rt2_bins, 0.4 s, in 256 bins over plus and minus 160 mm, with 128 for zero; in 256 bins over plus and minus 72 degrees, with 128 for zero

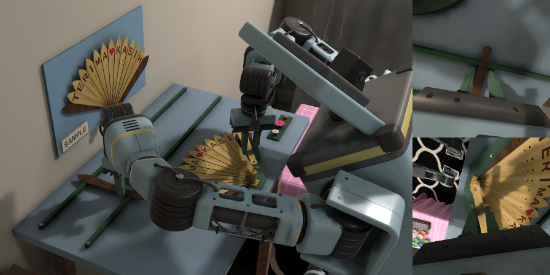R 391 -45 887, 0 -1 -100, 82 58 0, 18. L 644 190 835, 0 -2 -100, 0 100 -2, 30. Base. Camera 45 1042 1700, 33 -75 -57, -91 -42 3

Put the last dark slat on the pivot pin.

0 127 130 112 128 128 128 227 129 129 120 128 128 128 221 128 128 128
